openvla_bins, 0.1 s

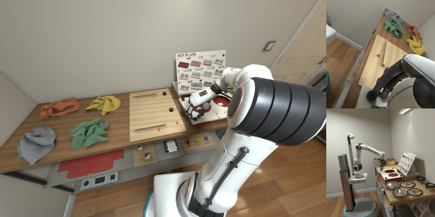R 206 48 699, 0 72 70, -100 3 -3, 26, tips 22 43 177, 34 91 178, 9 90 178, -14 58 93, -30 56 85. Base. Head -5 45. Camera 621, 0 -70 -71

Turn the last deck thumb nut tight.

127 137 119 128 128 128 45 128 128 128 128 128 128 128 128 128 128 128 128 128 128 128 128 128 128 128 128
